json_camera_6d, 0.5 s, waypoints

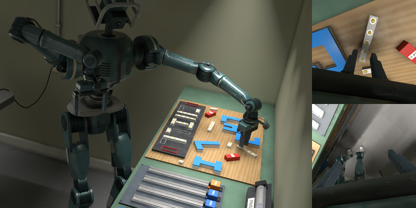R -256 22 1527, -12 90 42, -82 14 -55, 110. L 432 193 1930, -12 90 43, -73 22 -65, 31. Base. Camera 977, 12 -90 -42
{"right": {"position": [-0.256, 0.022, 1.527], "rotation": [0.556, 0.410, -0.723, -0.823, 0.145, -0.550], "gripper": 0.110}, "left": {"position": [0.432, 0.193, 1.930], "rotation": [0.671, 0.390, -0.630, -0.732, 0.215, -0.647], "gripper": 0.031}, "base": [0.000, 0.000, 0.000]}

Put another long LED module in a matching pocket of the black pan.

{"right": {"position": [-0.256, 0.022, 1.527], "rotation": [0.556, 0.410, -0.723, -0.823, 0.145, -0.550], "gripper": 0.110}, "left": {"position": [0.429, 0.212, 1.938], "rotation": [0.665, 0.392, -0.636, -0.738, 0.212, -0.641], "gripper": 0.012}, "base": [0.000, 0.000, 0.000]}
